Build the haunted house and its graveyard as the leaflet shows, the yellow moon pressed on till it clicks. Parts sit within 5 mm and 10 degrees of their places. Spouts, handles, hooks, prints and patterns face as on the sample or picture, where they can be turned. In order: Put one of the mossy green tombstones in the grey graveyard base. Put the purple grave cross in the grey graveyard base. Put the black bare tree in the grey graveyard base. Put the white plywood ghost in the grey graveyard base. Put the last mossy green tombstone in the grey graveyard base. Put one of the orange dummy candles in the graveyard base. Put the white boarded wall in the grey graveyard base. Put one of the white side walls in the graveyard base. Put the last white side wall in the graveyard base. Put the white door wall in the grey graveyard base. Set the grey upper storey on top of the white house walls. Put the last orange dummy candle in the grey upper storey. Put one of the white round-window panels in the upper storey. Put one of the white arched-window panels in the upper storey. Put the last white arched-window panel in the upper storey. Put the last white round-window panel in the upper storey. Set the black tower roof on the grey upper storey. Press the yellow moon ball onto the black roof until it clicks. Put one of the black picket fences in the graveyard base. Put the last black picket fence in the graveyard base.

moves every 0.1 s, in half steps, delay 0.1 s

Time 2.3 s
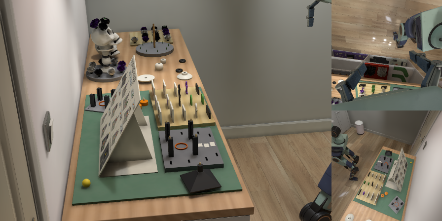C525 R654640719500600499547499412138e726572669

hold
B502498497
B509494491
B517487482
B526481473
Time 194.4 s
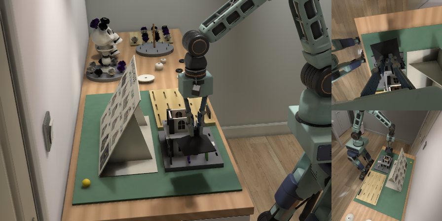C525 R518672601500600500402500480016e596565616

R476444585500508500500
R476454588500508500500
R475460592503508500500
R475470592503508500500
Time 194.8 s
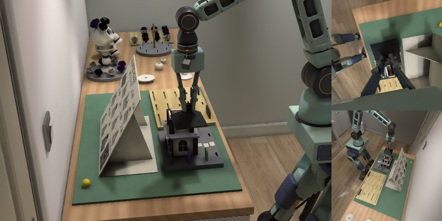C525 R513661620500600500401500485016e596564620

R475484590501508499500
R479500580500506500500
R485512553501504501500
R493518524
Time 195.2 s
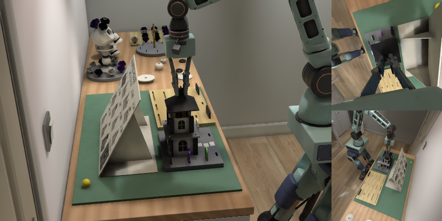C525 R509659635501600500401501490016e592566624

R499512507
hold
R500500500
R499500499500502500500
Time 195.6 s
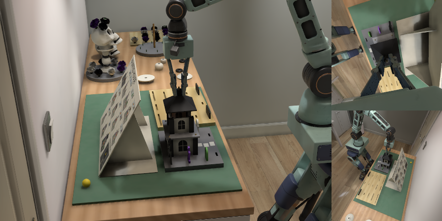C525 R508662637500600501400500490016e591566624

hold
R500500500
hold
R501504499
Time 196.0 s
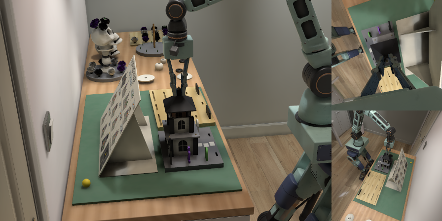C525 R508662637500600501400500491016e591566624

R501506499
R501508499500498500500
R501508499
R501510499499500501500
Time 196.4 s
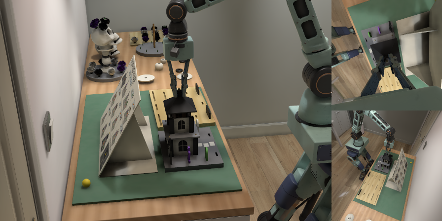C525 R509663637500600501400500490016e591566624

R501510499
R500510500
R500510500
R500510500
